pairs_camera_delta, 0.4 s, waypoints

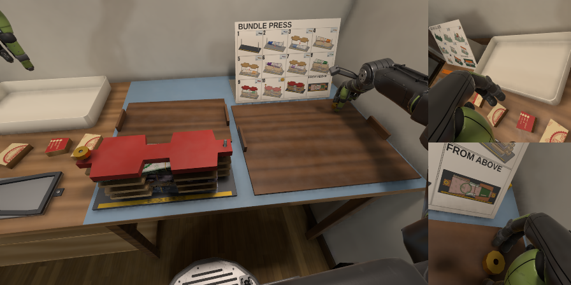R 500 -154 747, 0 65 76, 43 -69 59, 46, tips 15 16 124, 24 78 125, 6 77 125, -10 40 66, -21 39 60. L -420 -180 396, 0 64 77, 83 42 -35, 59, tips 15 -10 124, 24 -83 126, 7 -84 126, -10 -40 66, -22 -39 60. Base. Head -10 49. Camera 494, 0 -65 -76

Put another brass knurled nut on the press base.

R: position x=+0 y=+1 z=+2 rotation rx=+0.0 ry=+0.1 rz=+0.1 grip=-5 thumb thumb_x=+0 thumb_y=+5 thumb_z=+0 index index_x=+0 index_y=-5 index_z=+0 middle middle_x=+0 middle_y=-4 middle_z=+0 ring ring_x=+0 ring_y=+0 ring_z=+0 little little_x=+0 little_y=+0 little_z=+0 | L: position x=+0 y=+0 z=+0 rotation rx=+0.0 ry=+0.1 rz=-0.1 grip=-6 thumb thumb_x=+0 thumb_y=-5 thumb_z=+0 index index_x=+0 index_y=+5 index_z=+0 middle middle_x=+0 middle_y=+5 middle_z=+0 little little_x=+0 little_y=+0 little_z=+0 | base forward=+0 left=+0 turn_left=+0.0
